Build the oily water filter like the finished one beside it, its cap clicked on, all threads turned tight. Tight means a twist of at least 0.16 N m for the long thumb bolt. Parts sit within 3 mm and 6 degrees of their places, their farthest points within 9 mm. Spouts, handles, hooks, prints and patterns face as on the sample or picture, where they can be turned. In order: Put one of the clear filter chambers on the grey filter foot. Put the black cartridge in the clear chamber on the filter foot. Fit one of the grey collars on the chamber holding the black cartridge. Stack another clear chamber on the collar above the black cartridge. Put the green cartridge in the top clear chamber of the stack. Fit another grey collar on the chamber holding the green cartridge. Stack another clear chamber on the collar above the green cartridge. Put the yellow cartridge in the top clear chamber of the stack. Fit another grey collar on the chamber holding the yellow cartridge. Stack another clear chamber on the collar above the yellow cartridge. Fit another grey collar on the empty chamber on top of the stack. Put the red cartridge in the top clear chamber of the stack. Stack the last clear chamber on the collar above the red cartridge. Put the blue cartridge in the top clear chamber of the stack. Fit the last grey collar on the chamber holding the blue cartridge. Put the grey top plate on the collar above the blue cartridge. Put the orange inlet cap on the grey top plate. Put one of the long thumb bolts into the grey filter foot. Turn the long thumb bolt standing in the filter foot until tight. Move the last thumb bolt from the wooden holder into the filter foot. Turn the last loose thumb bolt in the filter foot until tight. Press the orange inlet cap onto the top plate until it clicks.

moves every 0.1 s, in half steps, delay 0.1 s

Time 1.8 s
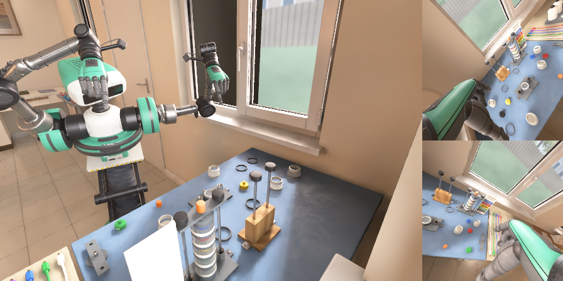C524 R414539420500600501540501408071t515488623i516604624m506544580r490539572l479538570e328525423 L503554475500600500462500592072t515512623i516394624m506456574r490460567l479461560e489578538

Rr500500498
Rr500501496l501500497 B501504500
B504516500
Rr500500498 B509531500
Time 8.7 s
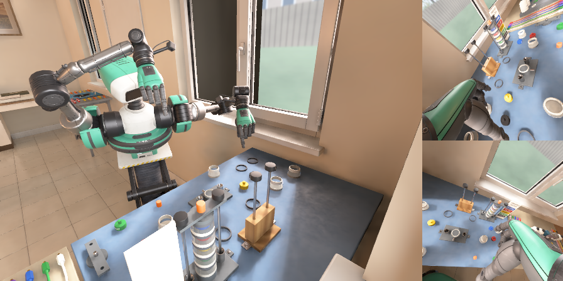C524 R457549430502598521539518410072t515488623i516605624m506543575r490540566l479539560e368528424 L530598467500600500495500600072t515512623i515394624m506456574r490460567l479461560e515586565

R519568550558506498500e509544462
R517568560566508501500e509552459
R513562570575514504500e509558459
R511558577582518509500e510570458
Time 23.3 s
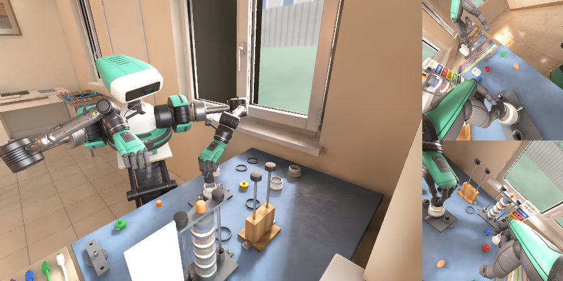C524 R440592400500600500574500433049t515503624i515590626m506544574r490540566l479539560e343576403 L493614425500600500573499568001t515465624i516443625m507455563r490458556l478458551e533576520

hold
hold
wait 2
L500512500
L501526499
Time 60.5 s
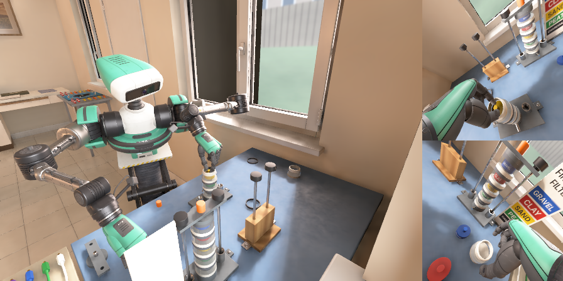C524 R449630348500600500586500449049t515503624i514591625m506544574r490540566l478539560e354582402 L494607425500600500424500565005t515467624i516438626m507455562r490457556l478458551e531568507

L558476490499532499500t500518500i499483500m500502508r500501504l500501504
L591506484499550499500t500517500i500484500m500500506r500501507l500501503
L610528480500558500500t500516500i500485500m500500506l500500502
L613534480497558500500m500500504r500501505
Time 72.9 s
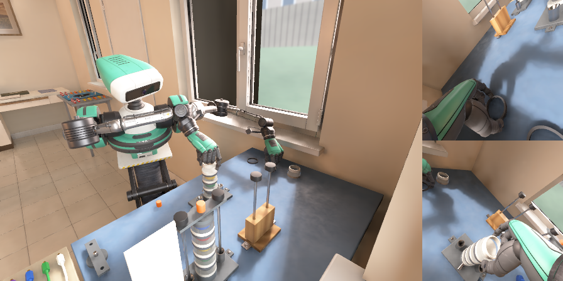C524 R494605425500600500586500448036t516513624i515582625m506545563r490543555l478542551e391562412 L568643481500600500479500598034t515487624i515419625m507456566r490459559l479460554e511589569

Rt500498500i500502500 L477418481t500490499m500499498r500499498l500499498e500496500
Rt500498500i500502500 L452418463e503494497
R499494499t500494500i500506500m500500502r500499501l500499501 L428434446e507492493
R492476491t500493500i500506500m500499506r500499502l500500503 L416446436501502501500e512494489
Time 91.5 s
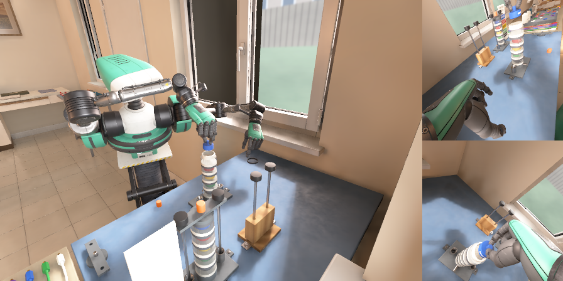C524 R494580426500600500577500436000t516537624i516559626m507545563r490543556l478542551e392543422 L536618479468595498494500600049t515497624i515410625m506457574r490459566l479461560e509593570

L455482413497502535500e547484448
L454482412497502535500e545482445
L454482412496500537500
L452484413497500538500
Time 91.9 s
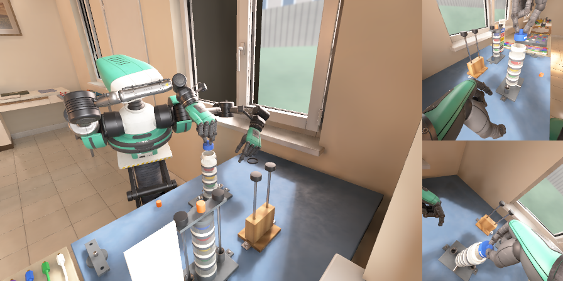C524 R494579426500600500577500436000t516537624i516559626m507545563r490543556l478542551e392543422 L525613458442582498496499600049t515497624i515410625m506457574r490459566l479461560e519589559

L454484415499500537500
L454484415497502535500
L454486415497502535500
L458488419499500534500
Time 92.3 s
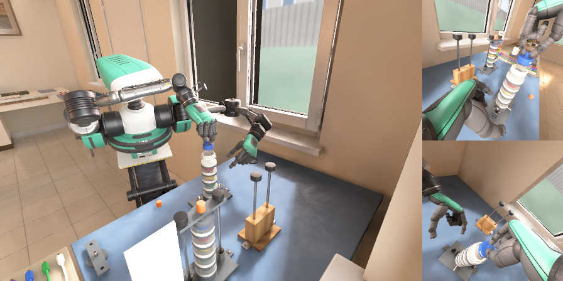C524 R494580426500600500577500436000t516537624i516559626m507545563r490543556l478542551e392543422 L514609440423564499498499600049t515497624i515410625m506457574r490459566l479461560e527583546

Ri501490497 L467490438499500525500
L478492458498498518500
L488496481
hold
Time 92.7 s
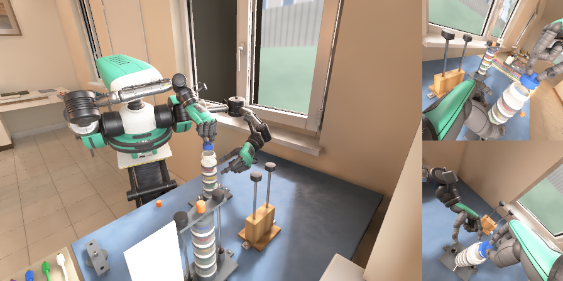C524 R494580426500600500577500436000t516537624i516559626m507545563r490543556l478542551e392543422 L507606427412548499499499600049t515497624i515410625m506457574r490459566l479461560e531579534

hold
hold
hold
hold
Rt500508498 L500498500
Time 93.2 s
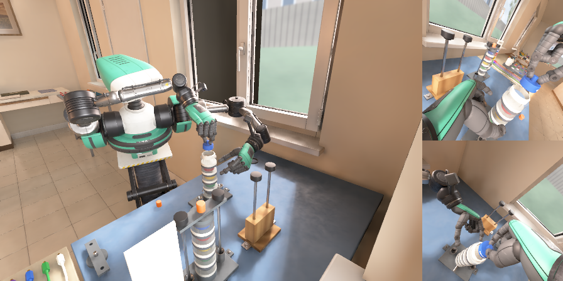C524 R494580426500600500577500436000t516537624i516559626m507545563r490543556l478542551e392543422 L506606426412547498498500600049t515497624i515410625m506457574r490459566l479461560e531579533

hold
hold
hold
L483496499
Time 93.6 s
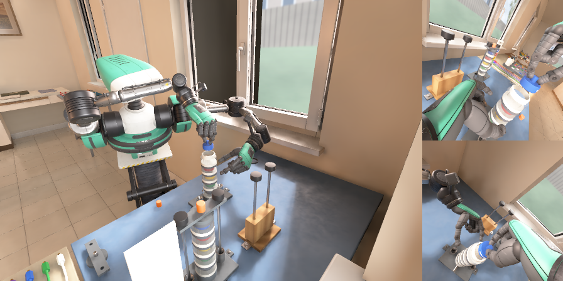C524 R494580426500600500577500436000t515536624i516558626m507545563r490543556l478542551e392543422 L506606426412547498498500600049t515497624i515410625m506457574r490459566l479461560e531579533

L468494497
L460496498
L462498500
L466498499
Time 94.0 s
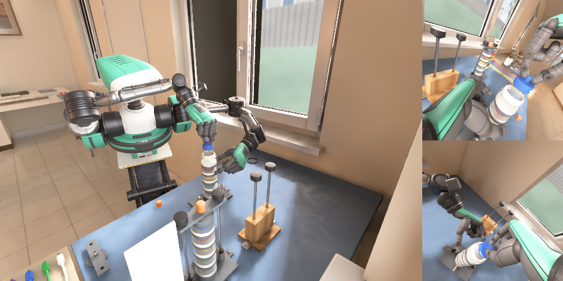C524 R494580426500600500577500436000t515536624i516558626m507545563r490543556l478542551e392543422 L501605426412547498498500600049t515497624i515410625m506457574r490459566l479461560e531579534

L473498500t500496500i500503500
L484498501t500491500i500508500
Lt500496500i500502500
Lt500494500i500505500m500500499r500500499l500500499
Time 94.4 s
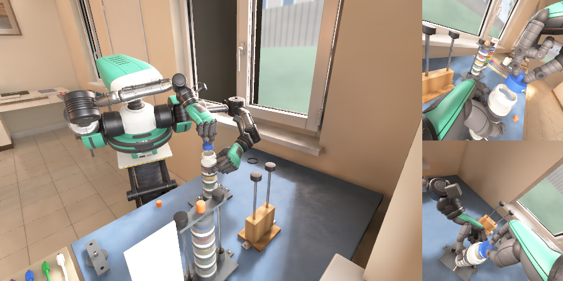C524 R494580426500600500577500436000t515536624i516558626m507545563r490543556l478542551e392543422 L496605426412547498498500600041t515492624i515415625m506457574r490459566l479461560e531579535

Lt500499500i500502500m500500501r500501500l500499500
Lt500496500i500505500l500499500
L497500500t500496500i500505500m500500501l500500501
Li501500500
Lt500499500i500502500
Lt501495500i501507500m500500498r500499498l500500498
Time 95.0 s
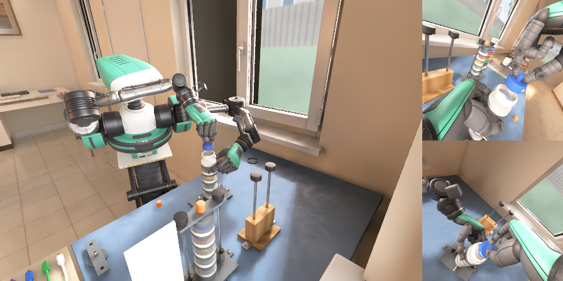C524 R494580426500600500577500436000t515536624i516558626m507545563r490543556l478542551e392543422 L495605425412547498498500600036t515488624i515417625m506457575r490460566l479461560e531579535

Lt501491499i501512499m500500497r500500497l501500497
Li501510499m500500497r500500497
Lt500489499i500511499m500500497r500500497l501499497
Lm500500497r500500497
Li501511499m500500497r500500497l500500498
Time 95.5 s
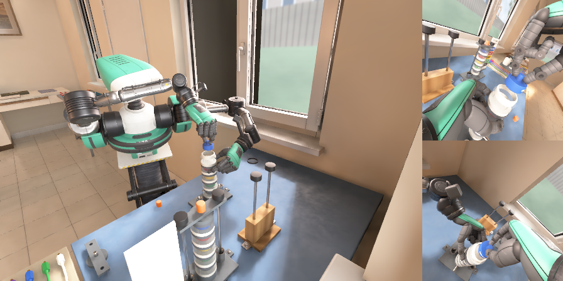C524 R494580426500600500577500436000t515536624i516558626m507545563r490543556l478542551e392543422 L495605425412547498498500600034t515487624i515419625m506457571r490460562l479460556e531579535

Lm500500497r500500497l500500498
L500496500
L500492500m500500497r500499497l500499498
L500488500
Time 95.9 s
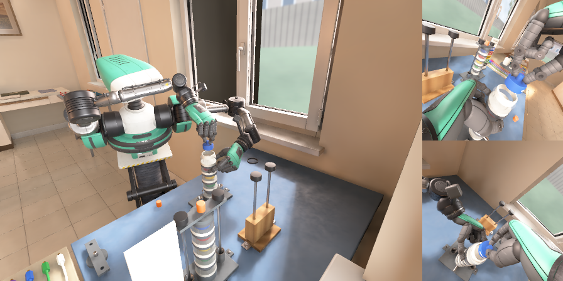C524 R494580426500600500577500436000t515536624i516558626m507545563r490543556l478542551e392543422 L495605425412547498498500600034t515487624i515419625m506456567r491460559l479460554e531579535

L499488501t502490499m500500497l500499498
L500490503499492499500r499499498
L500494503499482499500
L500496506500472500500m500499499r499499499l500499499
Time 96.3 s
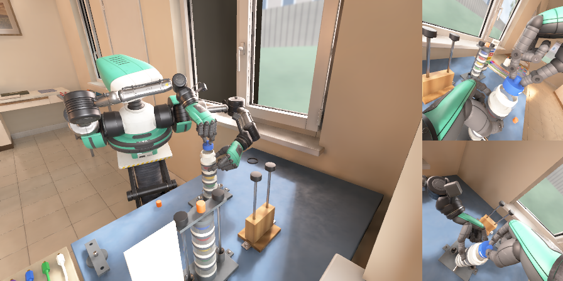C524 R494580426500600500577500436000t515536624i516558626m507545563r490543556l478542551e392543422 L495603425412547495494500600034t515487624i515419625m506456564r490459557l479459552e531579536

L498498507500466500500
L498498507500468500500
L497496506499476501500m500499499r500498499
L500496503499488501500
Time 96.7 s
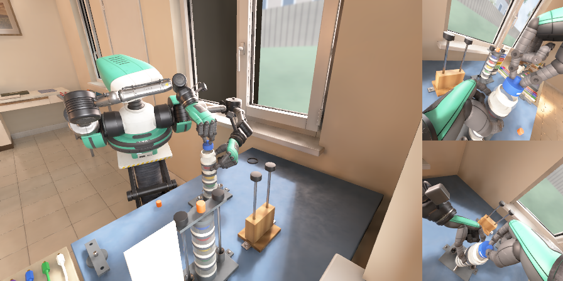C524 R494579426500600500577500436000t515536624i516558626m507545563r490543556l478542551e392543422 L495603426415547476473500596035t515487624i515419625m506455563r490458556l478458551e528583545

hold
L500500500
hold
hold
hold
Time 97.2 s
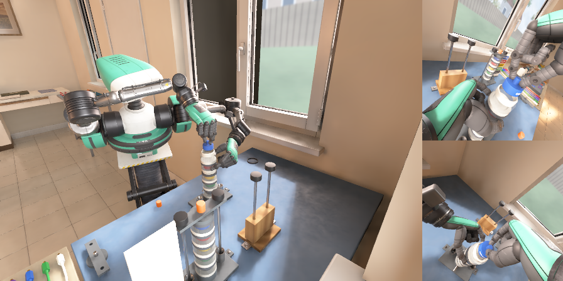C524 R494580426500600500577500436000t515536624i516558626m507545563r490543556l478542551e392543422 L495603426416547473470500595035t515487624i515419625m506455562r490457555l478458551e527583547

L499504501e497506503
L499510501e499508501
L499510501
L500508500
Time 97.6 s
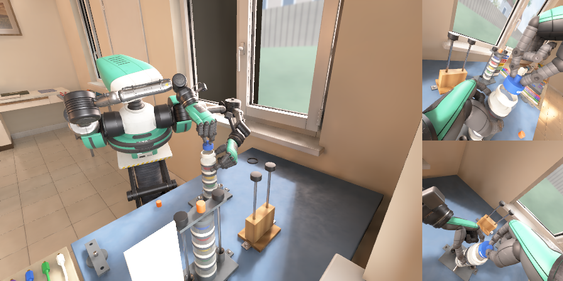C524 R494580426500600500577500436000t515536624i516558626m507545563r490543556l478542551e392544422 L495604426416547473470500595035t515487624i515419625m506455562r490457555l478458551e527584547

hold
hold
hold
L499500501501498501500t501495500i500505500
Lt499500500i500501500
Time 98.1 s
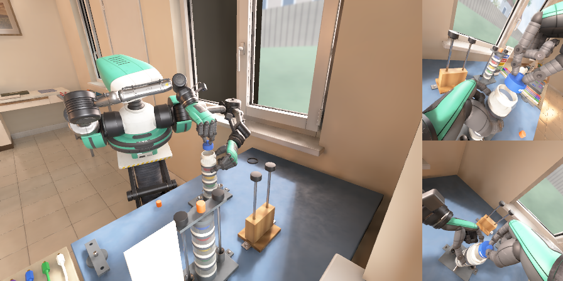C524 R494580426500600500577500436000t515536624i516558626m507545563r490543556l478542551e392544422 L495605426416547473470500595035t515487624i515419625m506455562r490457555l478458551e527584547

Lt500501500i500499500
L500498500t500502500i500498500
Lt500502500i500498500
L504498502t500503500i500497500
L521500508t500508500i500493500m500501504r500502504l501502502
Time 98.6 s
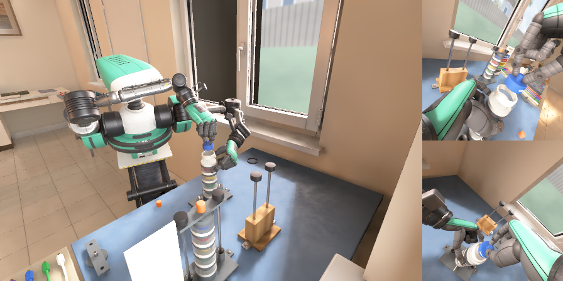C524 R494580426500600500577500436000t515536624i516558626m507545563r490543556l478542551e392544422 L495605426416546473469500595039t515489624i515417625m506455562r490457555l478458551e526584547

L542500516500500497500t500507500m500502507l500501503
L560500526502502496500m500501508r500502507l501502506
L568502538503502492500m500500507r500500504l500501504
L567508561506504480500m500500505r500500503
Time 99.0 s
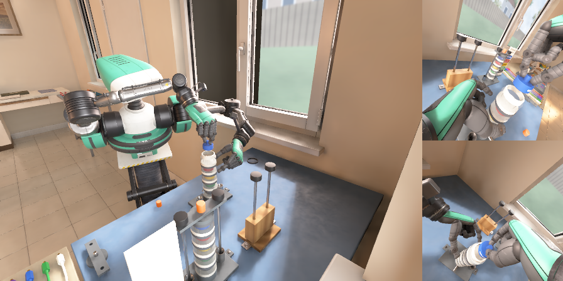C524 R494580426500600500577500436000t515536624i516558626m507545563r490543556l478542551e392544422 L503605429416548473469500595048t515496624i515410625m506457569r490459560l478460554e525585549

L563514583508508468500r500500502l500500502e471524546
L560518597511510459500r500500502
L557520603513510455500r500500502
L557522606513512452500r500500502l501500501
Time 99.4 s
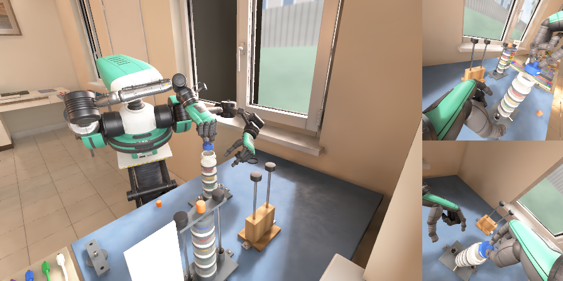C524 R494580426500600500577500436000t515536624i516558626m507545563r490543556l478542551e392544422 L517608444427565479473501596049t515497624i515410625m506457574r490459564l478460558e520589558

L555522607513512452500
L555522607512512454500r500501501l500500501e456522544
L555524607510512452500
L555524607510512452500
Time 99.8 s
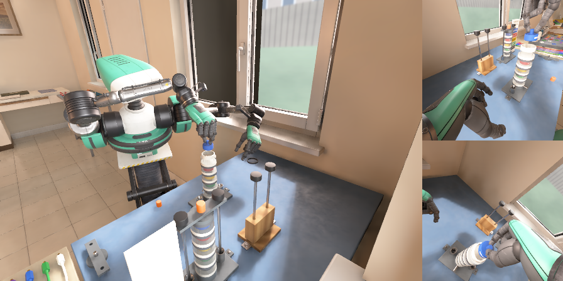C524 R494580426500600500577500436000t515536624i516558626m507545563r490543556l478542551e392544422 L530614467450586489480500598049t515497624i515410625m506457574r490459566l479460559e511593568

L555524607510510452500
L554526605508510452500l501501500e440516539
L551532600507510455500e439522534
L539546578506508465500e447522525
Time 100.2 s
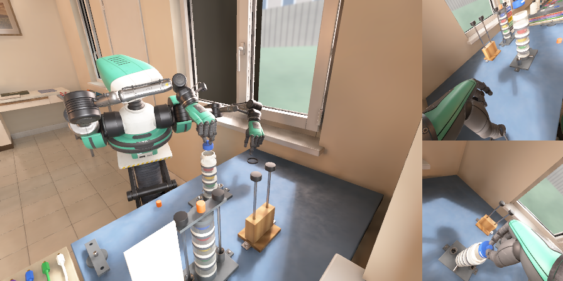C524 R494579426500600500577500436000t515536624i516558626m507545563r490543556l478542551e392544422 L542620489481598497487501599049t515497624i515410625m506457574r490460566l478461559e500596577

L526560552505506476500e458520517
L512556527
L504544510502502496500
L501524501
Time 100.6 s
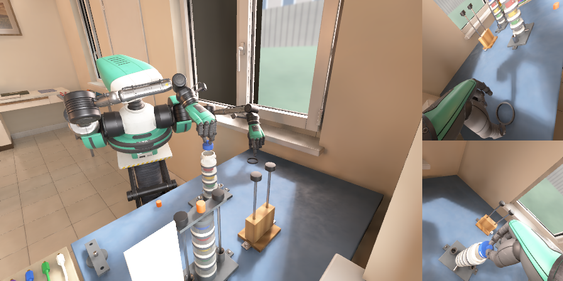C524 R494580426500600500577500436000t515536624i516558626m507545563r490543556l478542551e392544422 L549631501499600500491500600049t515497624i515410625m506457574r490460566l479461559e491600581

hold
hold
hold
hold
Rt500509497
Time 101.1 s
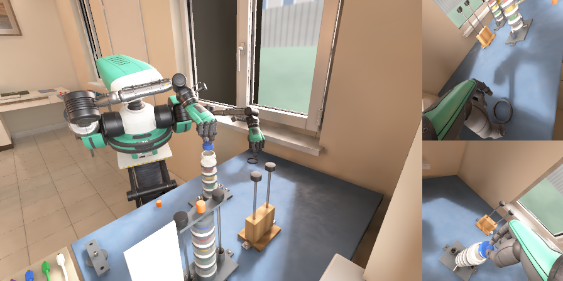C524 R494579426500600500577500436000t515536624i516558626m507545563r490543556l478542551e392544422 L550634501500600500492500600049t515497624i515410625m506457574r490460566l479461559e490600581

hold
hold
R499512499500498500500 L499520501
R499526499500496500500 L499542501
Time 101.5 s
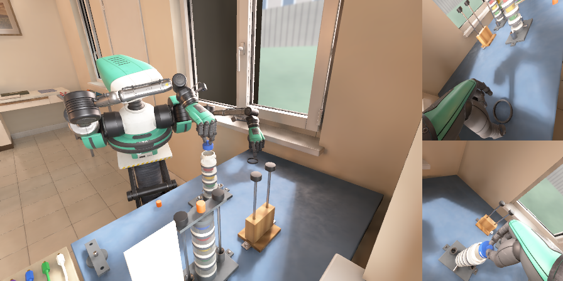C524 R494580426500600500577500436000t515537624i516559626m507545563r490543556l478542551e392544422 L550634501500600500492500600049t515497624i515410625m506457574r490460566l479461559e490600581

R499532499 L499548501
R499528499 L500538500t500497500i500502500
R499526499 L500522500t500491500i500508500
R500526500 L499508501499498499500t500496500i500502500
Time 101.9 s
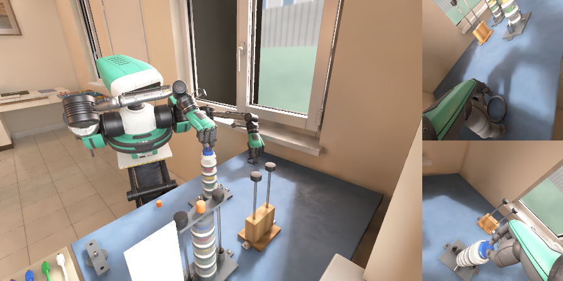C524 R494585426500600500578500438000t515537624i516559626m507545563r490543556l478542551e392546420 L549643501499600500492500600048t515497624i515410625m506457574r490460566l479461559e489601582

R500522500 L499504501t500495500i500506500r500500499
R501520501 L500504500501498499500t501490500i501510500m500500497r500500497l500500498
Lt501489500i501511500l501500497e500506497
L500504500501498501500t501489500i501511500m500500497r500500497
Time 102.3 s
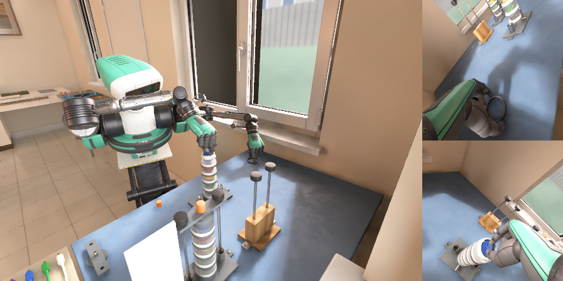C524 R494591426500600500578500438000t515537624i516559626m507545563r490543556l478542551e392548418 L549643501501600500490500600038t515489624i515416625m506456572r490460564l479461558e488601582

L500504503t501491499i501511499m500500497r500500497l501499497
Lm500500497r500500497
Lt501491499i501511499m500500497r500500497l500500498
Lm500500497r500500497l500500498
R500500500t500506498i501493498 L499502501t501490499i501512499m500500497l500500498
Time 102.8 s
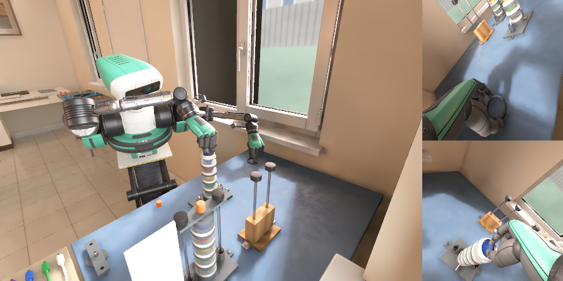C524 R494591426500600500578500438000t515537624i516559626m507545563r490543556l478542551e392548418 L549643501500600500490500599034t515486624i515418625m506456568r490460560l479460554e488602582

R500500500500498500500t500502499i500498499 L499492501
Rt500499500i500501500 L499474501m500500497r500499498l500499498
R500498500t500499500i500501500 L497436497
Rt500498500i500502500 L491404487e519486496
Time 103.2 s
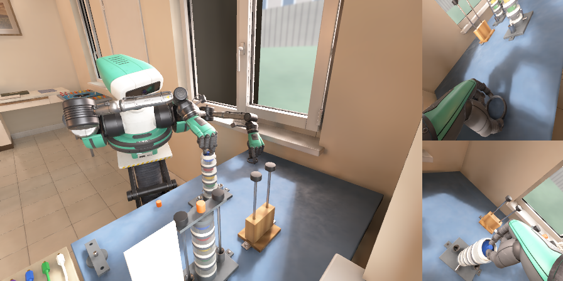C524 R494591426500600500579500438002t515536624i516560626m507545563r490543556l478542551e391548418 L549641501500600500490500599034t515486624i515418625m506456565r490460558l479460552e488601582

Rt500498500i499502500e499496501 L473398462m500499499r499498499l500499499e529488493
L456412437
Rt500498500m500500501r500500501l500500501 L444426419
R500498500t501497500i500502500m500498503r500498504l500498504 L435442413499502501500
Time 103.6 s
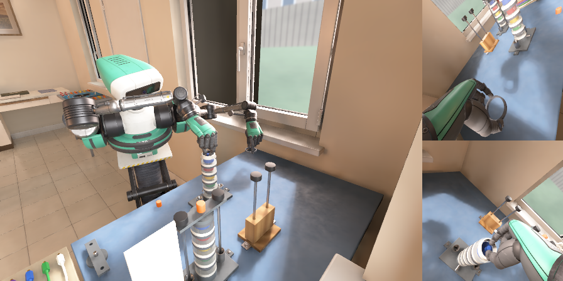C524 R494590425500600500579500438005t514533624i515561626m507545563r490543556l478542551e391547419 L544622494500600500490500599034t515487624i515418625m506456563r490458556l478459551e493598580

R497470497t501492500i500508499m500499507r500499503l500499503 L433446407e559480467
R488446492500498500500t501486500i500513499m500500505r500498506l501498505 L433446407e565482459
R459456473500488500500t500483500i500517500m500500503r500499504l501500503 L434444408
R428488449500478500500t500482500i500517500m500500502l500500503 L433446410
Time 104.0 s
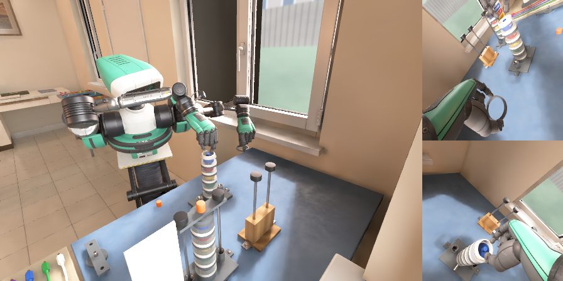C524 R493585425500600500579500439015t515526624i515569625m507544569r490541560l478540554e391546419 L531610476500600500490500600035t515487624i515418625m506455563r490458556l478459551e505593574

R411524433500472500500t500483500i500516500m500500505r500500502l500500502e396530444 L430446407499502501500
R407546428500470500500r500500502 L431446405
R408556433500470500500t500494500r500500502l501500501 L434446408
R409558434501470501500r500500502l501500501 L434448411
